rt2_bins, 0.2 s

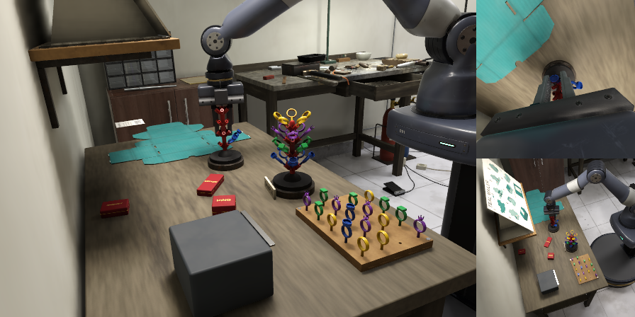R 552 -273 880, 1 2 -100, -92 40 0, 21. Base. Camera 917 552 1151, -41 -84 -36, -89 46 -6

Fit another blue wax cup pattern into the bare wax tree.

0 129 129 127 128 128 128 208 128 128 128
